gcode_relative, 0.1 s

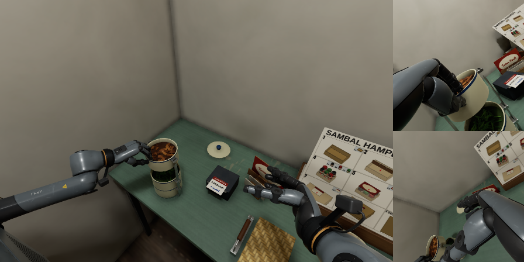R 473 -219 1247, 19 96 -19, 88 -26 -41, 96, tips 17 -13 122, 29 106 123, 6 107 125, -18 107 121. L 508 200 1060, 50 -26 -83, -77 30 -56, 0, tips 17 -36 123, 24 -54 125, 6 -52 124, -13 -56 121. Base. Camera 173 -228 1627, 65 39 -65, 50 -87 -3

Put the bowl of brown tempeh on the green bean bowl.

T2 G91 G1 X-0.3 Y-0.3 Z-3.4 A0.0 B0.0 C0.0 S0.0
